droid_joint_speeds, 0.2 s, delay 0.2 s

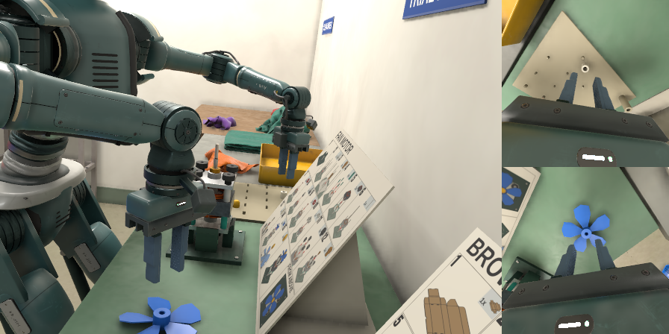R joints 89 76 -103 126 -99 78 -100, 345 -305 97, 1 1 -100, -48 -88 -1, 36. L joints 78 59 -89 94 -97 82 -106, 477 330 86, 0 0 -100, 63 -78 0, 30. Torso joints 379. Base. Camera 520 -864 421, -12 96 -27, 98 15 11

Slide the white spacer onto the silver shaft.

[0.00, 0.00, 0.00, -0.01, 0.00, 0.00, 0.00, 0.67, -0.01, 0.00, -0.01, -0.01, 0.00, -0.02, -0.01, 0.72, 0.000, 0.000, 0.000, 0.00]
